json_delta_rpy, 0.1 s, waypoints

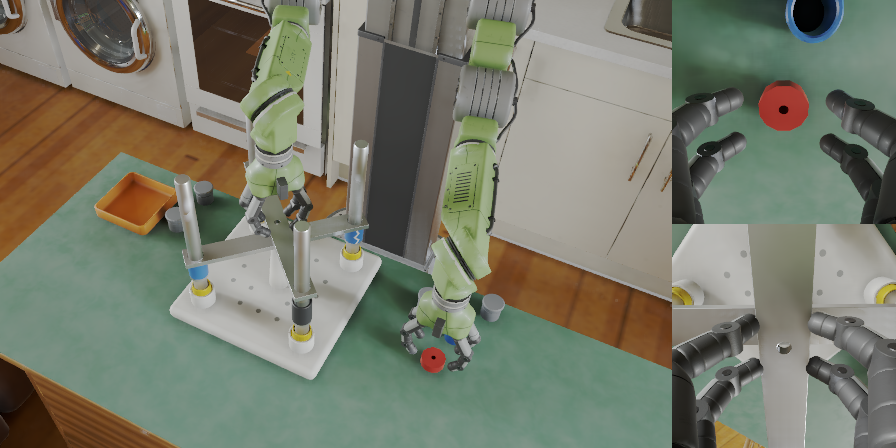R 564 -3 201, 0 0 -100, -71 70 0, 32, tips 18 -24 146, 18 24 146, -18 24 146, -18 -24 146. L 584 327 53, 0 0 -100, -1 100 0, 57, tips 19 37 146, 18 -37 147, -18 -37 146, -18 37 147. Base. Camera 1264 419 1081, -62 -27 -74, -44 90 4

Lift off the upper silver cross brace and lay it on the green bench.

{"right": {"position": {"x": 0.2, "y": 0.0, "z": 19.1}, "rotation": {"roll": 0.0, "pitch": -0.3, "yaw": 0.0}, "grip": 0.14, "thumb": {"thumb_x": 0.0, "thumb_y": 18.1, "thumb_z": -6.5}, "index": {"index_x": 0.0, "index_y": -26.5, "index_z": -10.3}, "middle": {"middle_x": 0.0, "middle_y": -25.1, "middle_z": -9.4}, "ring": {"ring_x": 0.0, "ring_y": 24.9, "ring_z": -9.4}}, "left": {"position": {"x": 0.5, "y": -0.9, "z": 0.9}, "thumb": {"thumb_x": 0.0, "thumb_y": -0.9, "thumb_z": 0.7}, "index": {"index_x": 0.0, "index_y": 0.6, "index_z": 0.1}, "middle": {"middle_x": 0.0, "middle_y": 1.2, "middle_z": 0.2}, "ring": {"ring_x": 0.0, "ring_y": -0.7, "ring_z": -0.1}}, "base": {"forward": -0.2, "left": -0.1, "turn_left": 0.0}}
